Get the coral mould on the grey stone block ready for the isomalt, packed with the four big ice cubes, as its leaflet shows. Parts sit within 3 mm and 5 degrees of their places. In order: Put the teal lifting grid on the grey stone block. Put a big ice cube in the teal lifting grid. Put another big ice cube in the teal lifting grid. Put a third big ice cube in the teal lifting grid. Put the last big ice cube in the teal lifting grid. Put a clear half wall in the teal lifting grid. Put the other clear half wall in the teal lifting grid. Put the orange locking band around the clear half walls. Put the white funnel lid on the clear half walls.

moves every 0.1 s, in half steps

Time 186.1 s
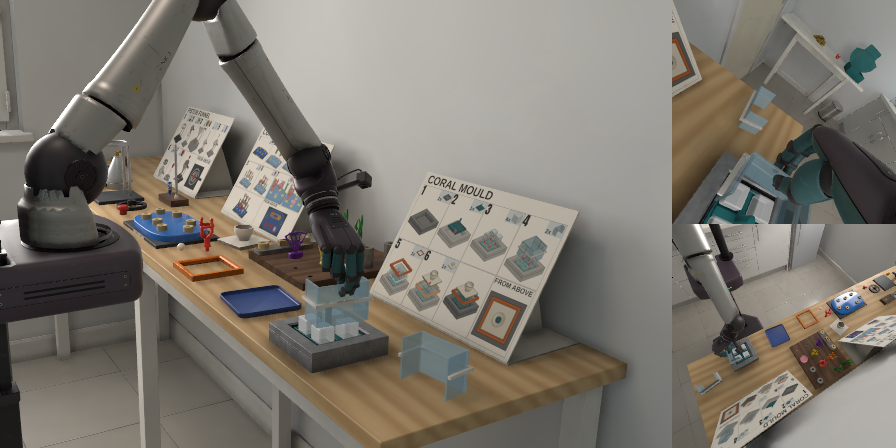C515 R506606566500600499551499414000t515540624i523554625m506553626r490543556l478541551e445483564

R500530500499486497500
R499528497
R499518497
hold
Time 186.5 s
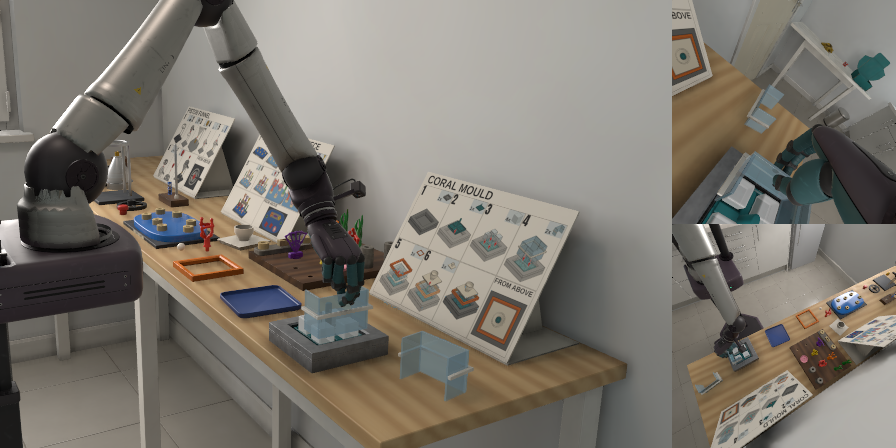C515 R507611567501600499557498418000t515540624i523554625m506553626r490543556l478541551e446485566

hold
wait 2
R498500499
R497504501499500502500
R497508501
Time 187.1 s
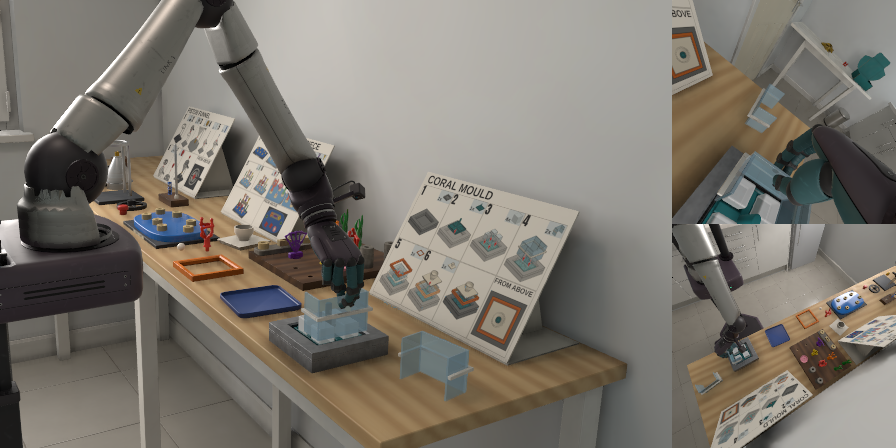C515 R507611567501600499557498418000t515540624i523554625m506553626r490543556l478541551e446486567

R497510501
R498510499
R499510497
R499512497
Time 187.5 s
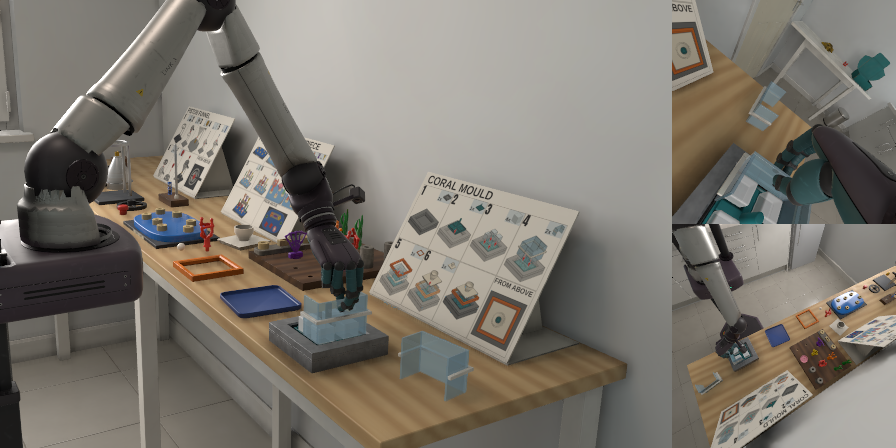C515 R506613567501600498557498418000t515540624i523554625m506553626r490543556l478541551e447487568

R499512497
R501512498
R501510498
R498508499
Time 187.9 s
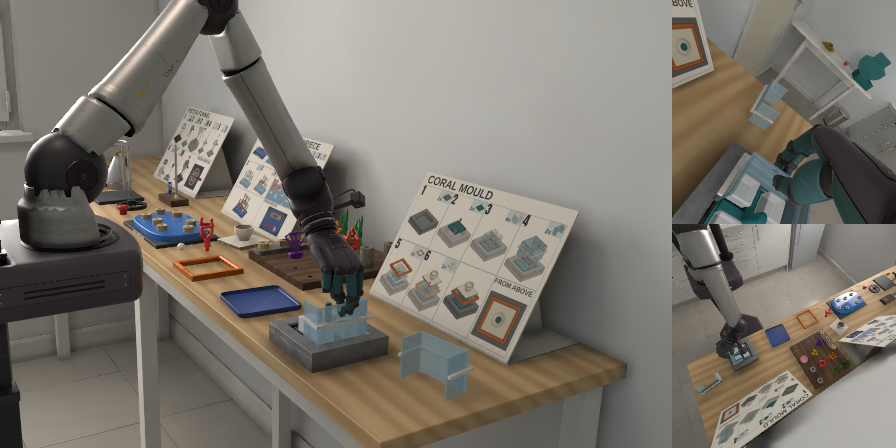C515 R506615567501600498557498418000t515540624i523554625m506553626r490543556l478541551e448488569

hold
R498502499
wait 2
Rt499508497i499496498m500496498
Rt501500500i500500501m500499500
Rt500498500i500502500m500502500
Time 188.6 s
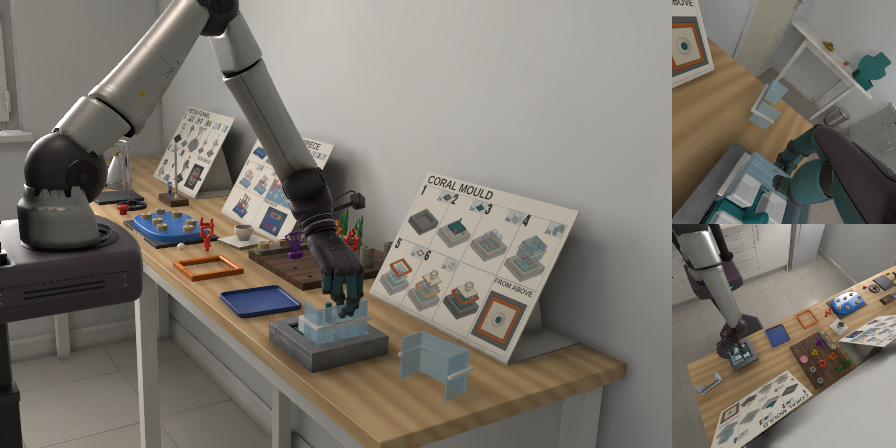C515 R506616567501600498557498418001t515539624i523555626m507554626r490543556l478541551e448489569

Rt500496500i500504500m500504500
Rt500493500i500510500m500509499r500499502l500499501
Rt500493500i500508500m500509500r500497503l501498505
Rt500496500i500504500m500505500r500498506l500499504
